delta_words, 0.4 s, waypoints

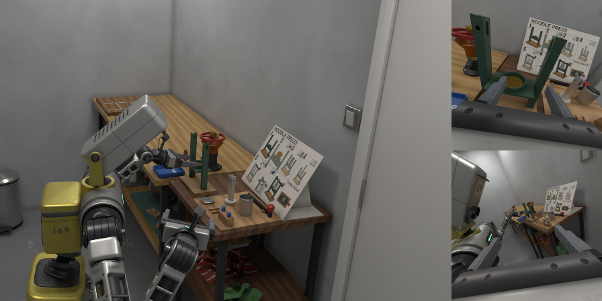R -56 635 1185, 1 7 100, 99 15 -2, 110. L -99 782 1980, 88 23 42, 43 0 -90, 78. Base. Camera 1746, 2 34 94, 100 -7 0

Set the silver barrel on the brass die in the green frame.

R right 0 L right 86 down 22 near 116 tipnear 6 ccw 2 tipleft 11 B500500500
